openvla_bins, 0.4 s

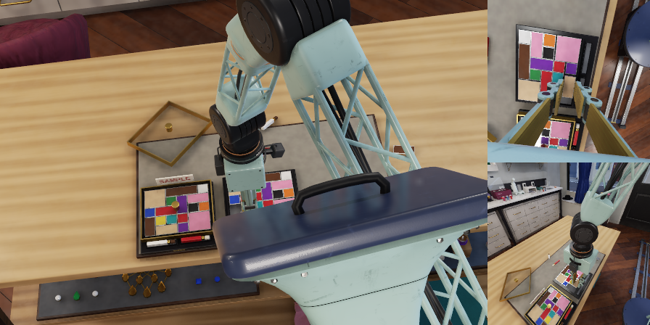R 17 110 1714, 8 59 80, 9 80 -60, 25. Base. Camera 2301, -8 -59 -80

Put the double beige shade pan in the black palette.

132 128 130 128 128 128 31 128 128 128
